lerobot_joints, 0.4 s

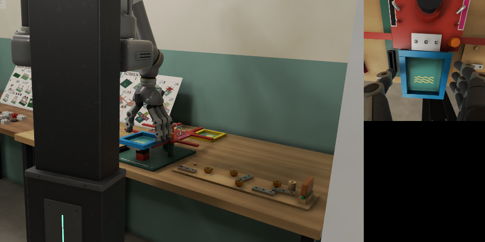R joints -30 54 -26 141 110 29 -8, 355 12 916, 0 2 -100, -24 -97 -2, 140, tips 0 -83 176, 30 81 178, 0 81 178, -30 81 178. Torso joints 975. Base. Camera -848 -532 1267, 92 31 -22, 33 -94 5
{"j1.pos": -30.4, "j2.pos": 53.8, "j3.pos": -26.4, "j4.pos": 140.6, "j5.pos": 109.6, "j6.pos": 28.7, "j7.pos": -8.1, "grip.pos": 92, "thumb_x.pos": 0.0, "thumb_y.pos": -82.8, "thumb_z.pos": 175.9, "index_x.pos": 30.3, "index_y.pos": 80.7, "index_z.pos": 178.1, "middle_x.pos": 0.0, "middle_y.pos": 80.6, "middle_z.pos": 178.2, "ring_x.pos": -30.3, "ring_y.pos": 80.6, "ring_z.pos": 178.3, "t1.pos": 974.5, "forward.pos": 0.0, "left.pos": 0.0, "turn_left.pos": 0.0}

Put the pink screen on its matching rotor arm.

{"j1.pos": -32.1, "j2.pos": 45.6, "j3.pos": -18.4, "j4.pos": 138.4, "j5.pos": 98.7, "j6.pos": 16.1, "j7.pos": 14.4, "grip.pos": 93, "thumb_x.pos": 0.0, "thumb_y.pos": -83.3, "thumb_z.pos": 176.0, "index_x.pos": 30.3, "index_y.pos": 81.1, "index_z.pos": 178.1, "middle_x.pos": 0.0, "middle_y.pos": 81.1, "middle_z.pos": 178.2, "ring_x.pos": -30.3, "ring_y.pos": 81.0, "ring_z.pos": 178.4, "t1.pos": 974.5, "forward.pos": 0.0, "left.pos": 0.0, "turn_left.pos": 0.0}
